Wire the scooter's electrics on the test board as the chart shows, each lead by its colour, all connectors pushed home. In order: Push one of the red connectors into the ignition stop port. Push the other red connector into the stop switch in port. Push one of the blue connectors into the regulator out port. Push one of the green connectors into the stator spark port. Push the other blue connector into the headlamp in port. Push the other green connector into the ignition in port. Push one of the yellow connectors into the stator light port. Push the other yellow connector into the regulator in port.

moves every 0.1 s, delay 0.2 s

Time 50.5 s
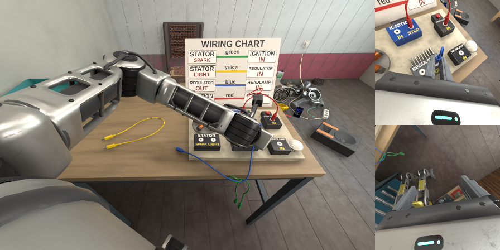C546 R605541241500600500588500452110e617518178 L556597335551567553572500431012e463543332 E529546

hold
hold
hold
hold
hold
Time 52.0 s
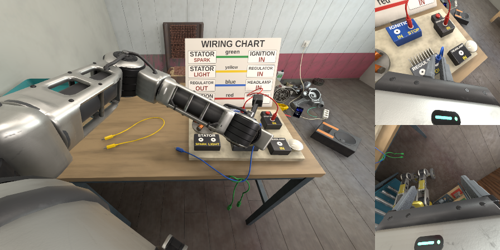C546 R605541241500600500588500452110e617518178 L556597335551567553572500431012e463543332 E529546

hold
hold
hold
hold
hold
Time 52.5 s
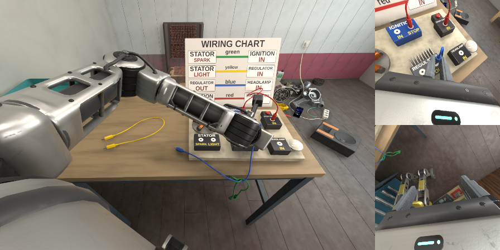C546 R605541241500600500588500452110e617518178 L556597335551567553572500431012e463543332 E529546

hold
hold
hold
hold
hold
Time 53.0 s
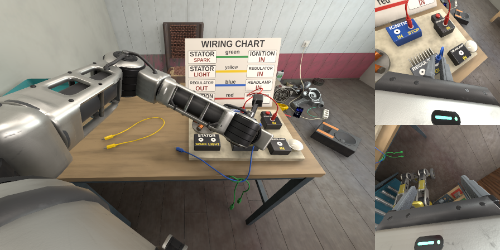C546 R605541241500600500588500452110e617518178 L556597335551567553572500431012e463543332 E529546

hold
hold
hold
hold
hold
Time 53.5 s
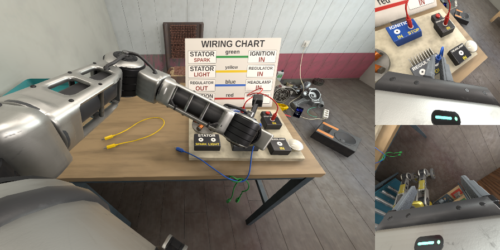C546 R605541241500600500588500452110e617518178 L556597335551567553572500431012e463543332 E529546

hold
hold
hold
hold
hold
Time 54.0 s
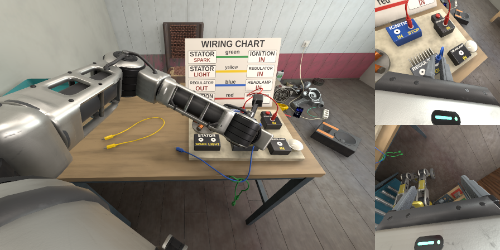C546 R605541241500600500588500452110e617518178 L556597335551567553572500431012e463543332 E529546

hold
hold
hold
hold
hold
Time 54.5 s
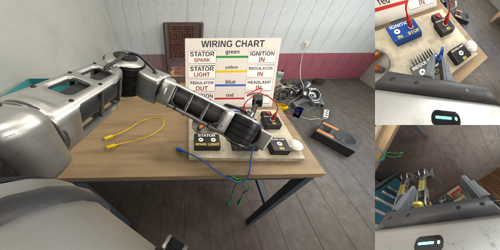C546 R605541241500600500588500452110e617518178 L556597335551567553572500431012e463543332 E529546

hold
hold
hold
hold
hold
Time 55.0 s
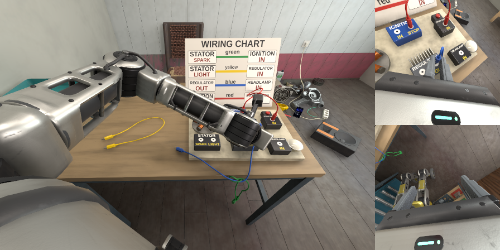C546 R605541241500600500588500452110e617518178 L556597335551567553572500431012e463543332 E529546

hold
hold
hold
hold
hold
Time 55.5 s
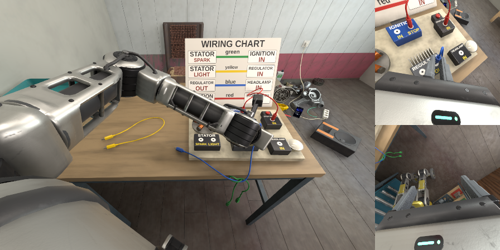C546 R605541241500600500588500452110e617518178 L556597335551567553572500431012e463543332 E529546

hold
hold
hold
hold
hold
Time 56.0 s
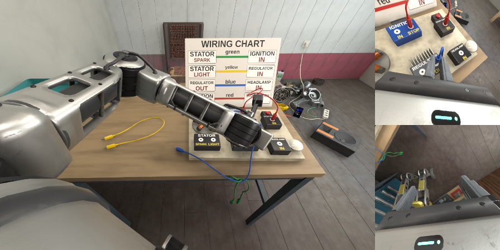C546 R605541241500600500588500452110e617518178 L556597335551567553572500431012e463543332 E529546

hold
hold
hold
hold
hold
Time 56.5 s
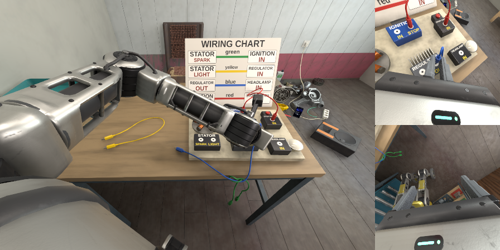C546 R605541241500600500588500452110e617518178 L556597335551567553572500431012e463543332 E529546

hold
hold
hold
hold
hold
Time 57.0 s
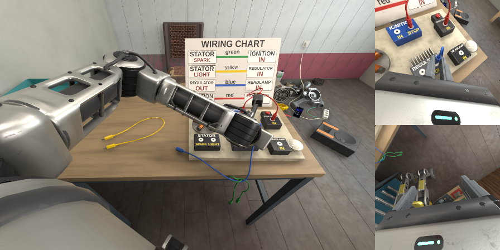C546 R605541241500600500588500452110e617518178 L556597335551567553572500431012e463543332 E529546

hold
hold
hold
hold
hold
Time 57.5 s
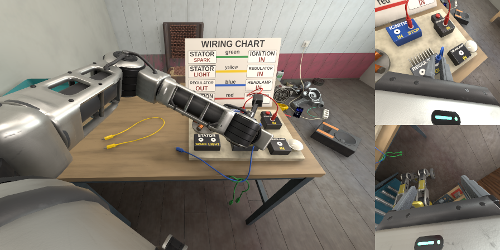C546 R605541241500600500588500452110e617518178 L556597335551567553572500431012e463543332 E529546

hold
hold
hold
hold
hold
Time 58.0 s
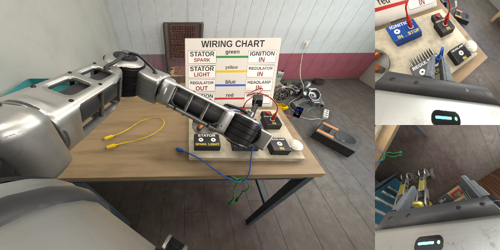C546 R605541241500600500588500452110e617518178 L556597335551567553572500431012e463543332 E529546

hold
hold
hold
hold
hold
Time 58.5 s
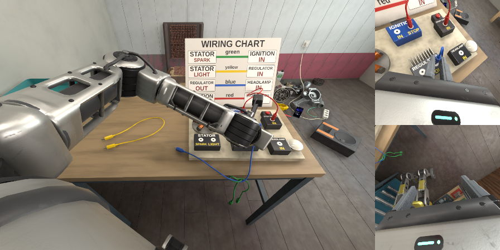C546 R605541241500600500588500452110e617518178 L556597335551567553572500431012e463543332 E529546

hold
hold
hold
hold
hold
